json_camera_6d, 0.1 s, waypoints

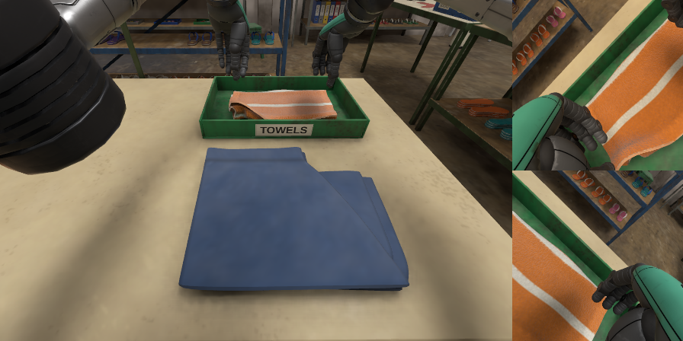R 162 -227 520, 0 73 69, -17 -68 71, 55, tips 15 12 124, 21 82 125, 4 82 125, -12 82 122, -28 85 110. L -40 -220 488, -4 84 53, -16 52 -84, 21, tips 15 -29 124, 21 -65 125, 4 -65 126, -13 -66 122, -28 -68 110. Base. Head 0 24. Camera 304, 0 -72 -69
{"right": {"position": [0.162, -0.227, 0.520], "rotation": [-0.985, 0.119, -0.126, -0.173, -0.678, 0.715], "gripper": 0.055, "thumb": [0.015, 0.012, 0.124], "index": [0.021, 0.082, 0.125], "middle": [0.004, 0.082, 0.125], "ring": [-0.012, 0.082, 0.122], "little": [-0.028, 0.085, 0.110]}, "left": {"position": [-0.040, -0.220, 0.488], "rotation": [0.987, 0.117, -0.112, -0.158, 0.522, -0.838], "gripper": 0.021, "thumb": [0.015, -0.029, 0.124], "index": [0.021, -0.065, 0.125], "middle": [0.004, -0.065, 0.126], "ring": [-0.013, -0.066, 0.122], "little": [-0.028, -0.068, 0.110]}, "base": [0.000, 0.000, 0.000], "head": [-0.002, 0.421]}

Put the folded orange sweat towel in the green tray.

{"right": {"position": [0.162, -0.225, 0.525], "rotation": [-0.985, 0.119, -0.126, -0.173, -0.677, 0.715], "gripper": 0.055, "thumb": [0.015, 0.012, 0.124], "index": [0.021, 0.081, 0.125], "middle": [0.004, 0.081, 0.125], "ring": [-0.012, 0.082, 0.122], "little": [-0.028, 0.084, 0.110]}, "left": {"position": [-0.040, -0.219, 0.496], "rotation": [0.987, 0.117, -0.112, -0.158, 0.522, -0.839], "gripper": 0.012, "thumb": [0.015, -0.034, 0.124], "index": [0.021, -0.062, 0.125], "middle": [0.004, -0.059, 0.125], "ring": [-0.013, -0.061, 0.122], "little": [-0.028, -0.062, 0.110]}, "base": [0.000, -0.001, 0.000], "head": [-0.003, 0.421]}
